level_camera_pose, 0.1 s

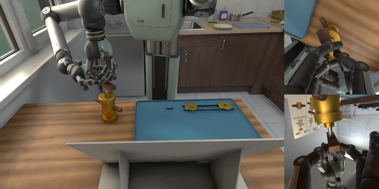R -188 339 626, 77 0 -64, 64 0 77, 17, tips 0 -13 143, 23 85 142, 0 22 146, -23 78 145. L -155 309 588, -1 100 1, -92 0 -39, 20, tips 0 12 143, 23 13 140, 0 -25 147, -23 9 140. Base. Camera 505, -2 55 84, 100 3 0
R453585406577500436564500577017t500500500i500500500m500500500r500500500 L461577397499600501408500461020t500500500i500500500m500500500r500500500 B500500500

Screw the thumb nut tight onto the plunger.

R452585406576500436564500576004t500501500m500500501r500501500 L461578397499600502408500461005t500481491i500499500m500524492r500501500
